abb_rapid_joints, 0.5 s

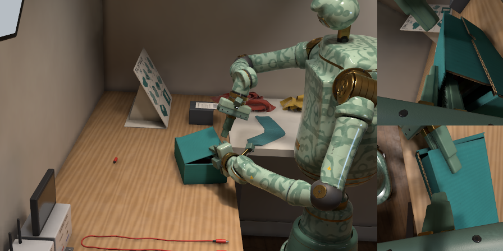R joints 74 28 -82 121 89 -104 25, 406 -35 158, 29 20 -94, 94 10 32, 0. L joints 20 32 -45 101 113 -25 -142, 446 12 110, 41 -90 -11, -30 -2 -95, 8. Torso joints 400. Base. Camera 549 1679 874, -1 -93 -37, -100 -1 4
T_ROB_R: MoveAbsJ [73.9,28.2,-81.9,120.9,89.0,-103.8,24.7], vmax, fine, tool0;
T_ROB_R: g_MoveTo 0.0;
T_ROB_L: MoveAbsJ [20.3,31.9,-45.5,101.4,112.9,-25.4,-141.6], vmax, fine, tool0;
T_ROB_L: g_MoveTo 7.6;
Set_torso [399.7];
Set_base [0.0,0.0,0.0];

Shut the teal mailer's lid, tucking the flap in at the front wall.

T_ROB_R: MoveAbsJ [76.0,26.6,-81.6,105.8,98.7,-104.7,13.9], vmax, fine, tool0;
T_ROB_L: MoveAbsJ [19.7,33.6,-44.8,103.1,113.3,-25.5,-140.9], vmax, fine, tool0;
T_ROB_L: g_MoveTo 21.6;
